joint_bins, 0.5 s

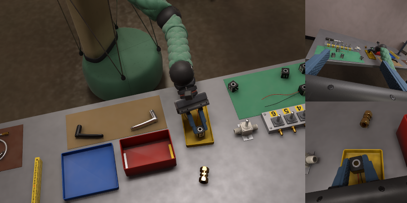R joints 44 -11 55 97 -29 -64 163, 819 -696 45, 53 -55 -64, -72 -70 0, 27. L joints 48 38 -36 101 -69 44 -38, 858 95 302, 29 -95 -7, -95 -30 12, 110. Torso joints 604. Camera 1074 -1352 1185, -33 50 -80, 90 42 -11

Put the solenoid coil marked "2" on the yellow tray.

127 128 129 127 129 131 128 0 128 128 128 128 128 128 128 255 128
